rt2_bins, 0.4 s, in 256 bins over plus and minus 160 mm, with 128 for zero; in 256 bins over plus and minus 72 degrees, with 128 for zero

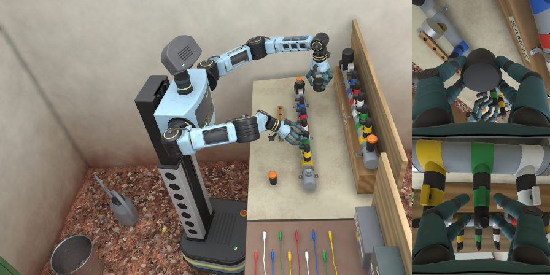R 502 131 143, 76 17 -62, -22 98 0, 34, tips 18 -25 131, 19 25 131, -19 25 131, -19 -26 131. L 566 377 271, 0 0 -100, 91 -43 0, 40, tips 19 28 131, 19 -28 131, -19 -28 131, -19 28 131. Base. Camera 657 -1131 1380, -33 66 -67, 94 27 -20

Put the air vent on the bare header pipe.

0 107 117 152 133 137 122 176 128 128 128 128 128 128 128 128 128 128 128 128 128 128 128 128 128 128 199 128 128 128 128 128 128 128 128 128 128 128 128 128 128 128
